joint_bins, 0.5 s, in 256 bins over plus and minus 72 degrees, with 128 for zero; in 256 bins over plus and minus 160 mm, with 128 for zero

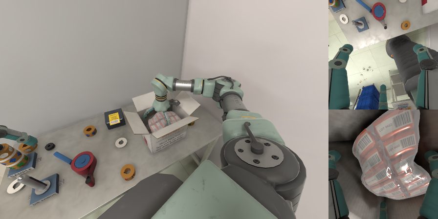R joints 66 60 -74 98 -135 105 75, 480 -379 930, 0 0 -100, -32 95 0, 142, tips 0 -100 135, 85 49 136, -86 50 135. L joints 125 37 -95 113 -97 115 -52, 397 146 1242, 2 -1 -100, 0 -100 1, 142, tips 0 82 147, 71 -41 147, -71 -41 147. Torso joints 440. Base. Head -41 43. Camera 89 -56 1481, 54 -48 -69, -66 -75 0

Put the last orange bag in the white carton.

129 125 128 128 127 130 130 255 128 128 128 129 129 128 128 128 128 128 128 128 128 128 128 128 255 128 128 128 128 128 128 128 128 128 128 128 128 128 128 128
